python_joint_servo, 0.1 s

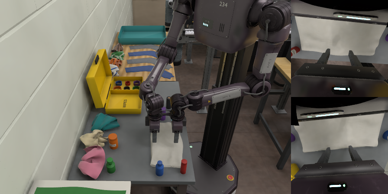R joints 21 2 -33 63 -52 -74 -58, 450 -27 55, 0 0 -100, 64 76 0, 60. L joints -4 3 -31 88 -5 -83 -4, 369 41 55, -1 0 -100, -64 -77 0, 61. Torso joints 930. Base. Camera 999 614 905, -50 -64 -59, -78 62 -2
right.servo_j([0.362, 0.040, -0.579, 1.103, -0.912, -1.285, -1.012])
right.gripper.move(0.060)
left.servo_j([-0.067, 0.052, -0.543, 1.529, -0.093, -1.447, -0.062])
left.gripper.move(0.061)
torso.move(0.930)
base.move(0.000, 0.000, 0.000)

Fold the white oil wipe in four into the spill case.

right.servo_j([0.362, 0.044, -0.588, 1.101, -0.903, -1.275, -1.014])
left.servo_j([-0.065, 0.052, -0.544, 1.522, -0.092, -1.439, -0.062])
